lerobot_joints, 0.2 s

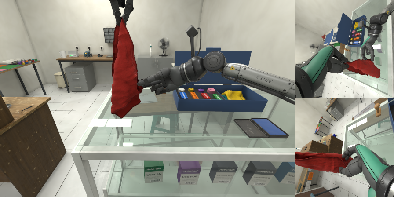R joints 98 46 -80 96 -69 41 -97, 544 20 205, -20 95 -26, 90 7 -43, 34, tips 15 22 124, 23 72 125, 6 71 125, -10 40 66, -21 40 59. L joints 131 18 -81 50 106 -88 -15, 558 72 388, 14 11 -98, -63 78 0, 0, tips 15 -40 125, 24 -49 125, 6 -49 125, -10 -43 56, -22 -41 51. Torso joints 289. Base. Head 0 23. Camera 130 0 366, 89 0 -46, 0 -100 0
{"right_j1.pos": 97.5, "right_j2.pos": 45.6, "right_j3.pos": -80.2, "right_j4.pos": 96.4, "right_j5.pos": -69.0, "right_j6.pos": 40.9, "right_j7.pos": -97.3, "right_grip.pos": 35, "right_thumb_x.pos": 15.2, "right_thumb_y.pos": 22.4, "right_thumb_z.pos": 124.4, "right_index_x.pos": 23.2, "right_index_y.pos": 71.6, "right_index_z.pos": 125.4, "right_middle_x.pos": 6.3, "right_middle_y.pos": 71.0, "right_middle_z.pos": 125.4, "right_ring_x.pos": -10.0, "right_ring_y.pos": 40.4, "right_ring_z.pos": 66.3, "right_little_x.pos": -21.0, "right_little_y.pos": 39.6, "right_little_z.pos": 59.3, "left_j1.pos": 131.4, "left_j2.pos": 18.1, "left_j3.pos": -81.4, "left_j4.pos": 49.7, "left_j5.pos": 105.5, "left_j6.pos": -88.5, "left_j7.pos": -15.0, "left_grip.pos": 0, "left_thumb_x.pos": 14.8, "left_thumb_y.pos": -40.2, "left_thumb_z.pos": 125.2, "left_index_x.pos": 23.8, "left_index_y.pos": -49.5, "left_index_z.pos": 125.4, "left_middle_x.pos": 6.0, "left_middle_y.pos": -48.6, "left_middle_z.pos": 125.4, "left_ring_x.pos": -10.5, "left_ring_y.pos": -43.3, "left_ring_z.pos": 55.7, "left_little_x.pos": -21.9, "left_little_y.pos": -41.4, "left_little_z.pos": 50.9, "t1.pos": 288.6, "forward.pos": 0.0, "left.pos": 0.0, "turn_left.pos": 0.0, "pan.pos": -0.1, "tilt.pos": 23.0}

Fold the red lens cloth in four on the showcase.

{"right_j1.pos": 97.4, "right_j2.pos": 44.9, "right_j3.pos": -80.6, "right_j4.pos": 96.4, "right_j5.pos": -69.8, "right_j6.pos": 40.3, "right_j7.pos": -96.6, "right_grip.pos": 35, "right_thumb_x.pos": 14.9, "right_thumb_y.pos": 21.7, "right_thumb_z.pos": 124.0, "right_index_x.pos": 23.2, "right_index_y.pos": 71.8, "right_index_z.pos": 125.5, "right_middle_x.pos": 6.3, "right_middle_y.pos": 71.2, "right_middle_z.pos": 125.4, "right_ring_x.pos": -10.1, "right_ring_y.pos": 40.4, "right_ring_z.pos": 66.4, "right_little_x.pos": -20.7, "right_little_y.pos": 39.6, "right_little_z.pos": 59.3, "left_j1.pos": 131.2, "left_j2.pos": 18.2, "left_j3.pos": -81.4, "left_j4.pos": 49.8, "left_j5.pos": 105.5, "left_j6.pos": -88.3, "left_j7.pos": -14.9, "left_grip.pos": 0, "left_thumb_x.pos": 16.1, "left_thumb_y.pos": -56.3, "left_thumb_z.pos": 119.8, "left_index_x.pos": 21.5, "left_index_y.pos": -40.8, "left_index_z.pos": 122.5, "left_middle_x.pos": 5.7, "left_middle_y.pos": -42.4, "left_middle_z.pos": 122.1, "left_ring_x.pos": -10.7, "left_ring_y.pos": -43.6, "left_ring_z.pos": 55.4, "left_little_x.pos": -21.4, "left_little_y.pos": -41.4, "left_little_z.pos": 50.9, "t1.pos": 289.6, "forward.pos": 0.1, "left.pos": -0.1, "turn_left.pos": 0.0, "pan.pos": -0.1, "tilt.pos": 23.1}
